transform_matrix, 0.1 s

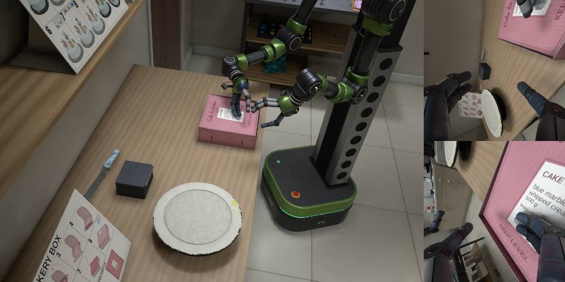R 545 140 125, 5 75 -66, 23 -65 -73, 74, tips 0 -46 145, 12 46 147, -12 45 146. L 538 305 225, 84 -19 -50, -49 11 -87, 79, tips 0 49 145, 12 -47 146, -12 -47 147. Base. Camera 1082 1442 1221, -22 -70 -68, -97 25 5
right matrix: 0.972 0.227 0.052 0.545 0.111 -0.649 0.753 0.140 0.205 -0.726 -0.656 0.125; gripper: 0.074; thumb: 0.000 -0.046 0.145; index: 0.012 0.046 0.147; middle: -0.012 0.045 0.146
left matrix: -0.219 -0.489 0.844 0.538 -0.976 0.108 -0.191 0.305 0.002 -0.865 -0.501 0.225; gripper: 0.079; thumb: 0.000 0.049 0.145; index: 0.012 -0.047 0.146; middle: -0.012 -0.047 0.147
base: 0.000 0.000 0.000

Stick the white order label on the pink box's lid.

right matrix: 0.972 0.228 0.052 0.541 0.112 -0.648 0.753 0.127 0.206 -0.726 -0.656 0.153; middle: -0.012 0.045 0.147
left matrix: -0.219 -0.489 0.844 0.537 -0.976 0.108 -0.190 0.305 0.002 -0.865 -0.501 0.225; gripper: 0.080; middle: -0.012 -0.047 0.146
